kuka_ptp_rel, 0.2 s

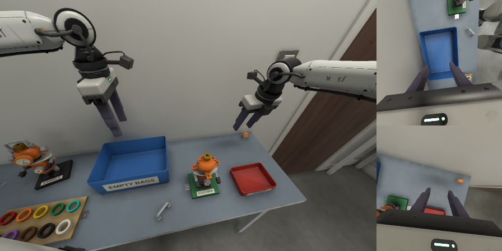R joints 110 22 -116 71 -70 65 15, 619 -118 173, 23 13 -96, 48 -88 -1, 58. L joints 138 58 -125 105 -66 92 -26, 418 319 257, 0 0 -100, -91 -41 0, 67. Torso joints 351. Base. Head 13 40. Camera 153 19 529, 75 17 -64, 23 -97 0

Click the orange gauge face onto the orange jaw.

R: PTP_REL {A1 -4.22, A2 0.21, A3 0.33, A4 -7.15, A5 -1.18, A6 -3.73, A7 -4.45}
L: PTP_REL {A1 0.02, A2 0.05, A3 -0.01, A4 0.02, A5 -0.01, A6 0.01, A7 -0.02}
